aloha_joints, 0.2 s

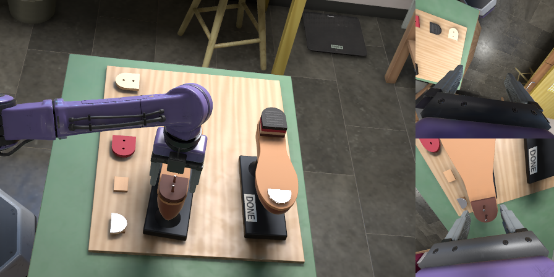R joints 144 45 31 66 89 115 -109, 549 -449 179, 0 0 -100, 96 -28 0, 67. L joints 144 1 22 32 46 -149 73, 556 187 354, 0 0 -100, 0 100 0, 94. Torso joints 653. Base. Camera 324 -1273 1250, 21 64 -74, 98 -16 14
[2.505, 0.019, 0.392, 0.561, 0.797, -2.599, 1.268, 1.00, 2.522, 0.784, 0.549, 1.145, 1.559, 2.002, -1.904, 0.72, 0.653, 0.000, 0.000, 0.000]

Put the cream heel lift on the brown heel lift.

[2.506, 0.020, 0.392, 0.563, 0.795, -2.597, 1.266, 1.00, 2.566, 0.718, 0.567, 1.144, 1.567, 2.081, -1.763, 0.72, 0.653, 0.000, 0.000, 0.000]
